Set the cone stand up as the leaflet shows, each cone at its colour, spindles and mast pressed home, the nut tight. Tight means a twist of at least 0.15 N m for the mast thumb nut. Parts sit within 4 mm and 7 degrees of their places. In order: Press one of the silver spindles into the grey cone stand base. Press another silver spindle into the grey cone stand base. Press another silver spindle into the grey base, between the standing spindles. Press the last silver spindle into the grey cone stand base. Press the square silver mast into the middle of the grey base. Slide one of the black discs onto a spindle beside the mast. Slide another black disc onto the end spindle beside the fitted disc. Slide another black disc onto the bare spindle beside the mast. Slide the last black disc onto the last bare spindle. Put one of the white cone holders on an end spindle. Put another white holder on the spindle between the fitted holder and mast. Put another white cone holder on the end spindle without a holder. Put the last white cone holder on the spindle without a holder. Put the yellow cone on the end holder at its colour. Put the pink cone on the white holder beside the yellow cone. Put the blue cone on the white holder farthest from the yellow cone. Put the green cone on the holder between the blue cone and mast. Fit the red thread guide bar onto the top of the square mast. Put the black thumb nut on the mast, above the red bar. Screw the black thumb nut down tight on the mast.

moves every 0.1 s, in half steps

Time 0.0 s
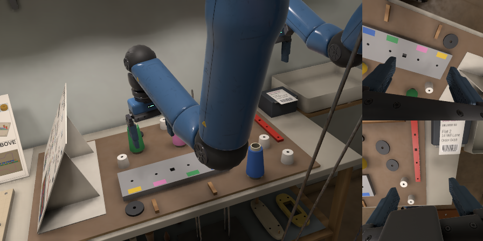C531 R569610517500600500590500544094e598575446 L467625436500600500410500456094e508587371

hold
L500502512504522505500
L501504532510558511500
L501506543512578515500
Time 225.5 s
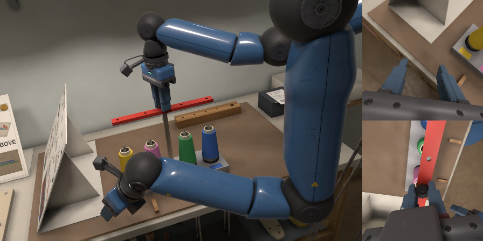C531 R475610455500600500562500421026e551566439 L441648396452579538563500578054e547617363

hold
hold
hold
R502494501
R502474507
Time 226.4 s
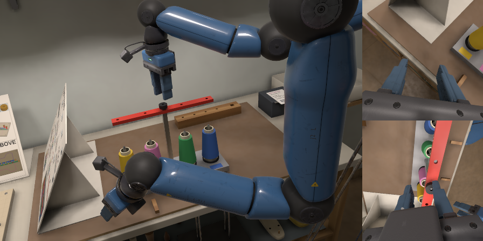C531 R476603462500600500558500418037e551564443 L441648396452579538563500578054e547617363

R529528585500516500513
R536544586500516500500
R540550581500516500500
R547554575500516500500
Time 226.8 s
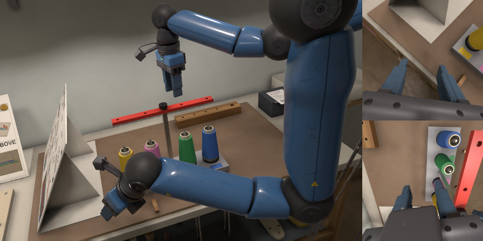C531 R482610478500600499549499413043e556568452 L441648396452579538563500578054e547617363

R555554568502514501500
R563554562502514501500
R567554557500516500500
R572554551501516498500
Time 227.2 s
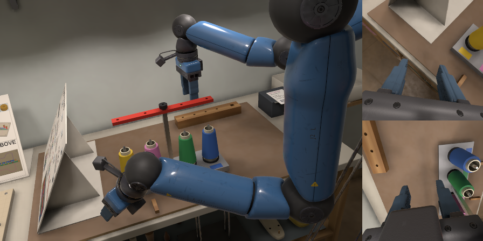C531 R497624495500600499537500407050e566579457 L441648396452579538563500578054e547617363

R575556544501514498500
R579556536500514500500
R580552529500514500500
R572546523500514500500
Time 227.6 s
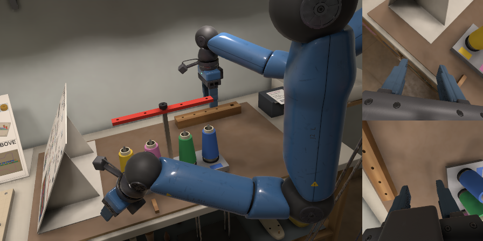C531 R514636503500600500526500404050e579591458 L441648396452579538563500578054e547617363

R557536516500510500500
R532520508501506498500
hold
hold
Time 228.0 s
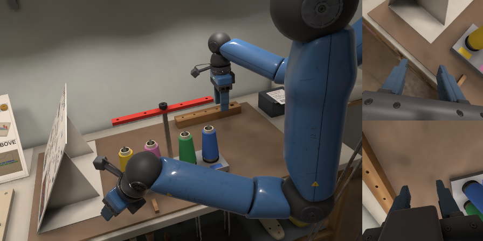C531 R522641505500600500521500402050e584596457 L441648396452579538563500578054e547617363

hold
hold
hold
hold
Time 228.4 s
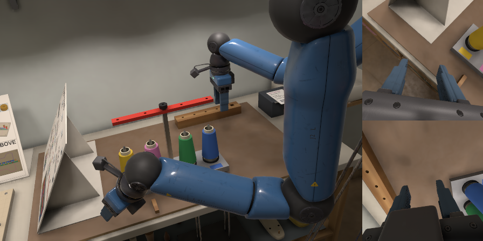C531 R522641505500600500521500402050e584596457 L441648396452579538563500578054e547617363

hold
R500500500
hold
hold
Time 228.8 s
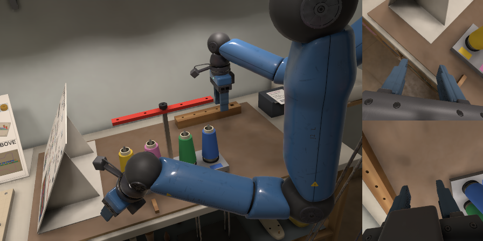C531 R522641505500600500521500402050e584596457 L441648396452579538563500578054e547617363

hold
hold
hold
hold
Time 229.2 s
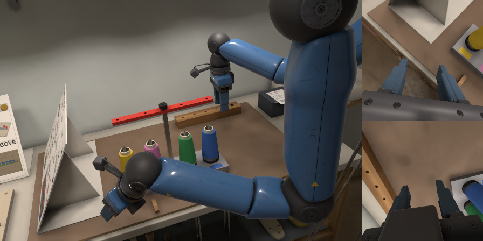C531 R522641505500600500521500402050e584596457 L441648396452579538563500578054e547617363

done
